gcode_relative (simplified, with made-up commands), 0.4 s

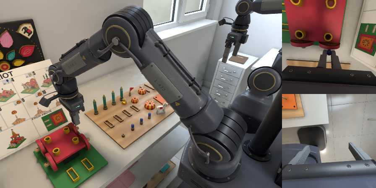R 251 -319 263, 0 0 -100, 0 -100 0, 110. L 536 378 92, 0 -1 -100, 100 0 0, 11. Base. Camera -23 580 600, 57 -59 -57, -71 -71 3

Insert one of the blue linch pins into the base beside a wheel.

T2 G91 G1 X-0.4 Y-0.3 Z-7.3 A0.0 B0.0 C0.0 S0.0
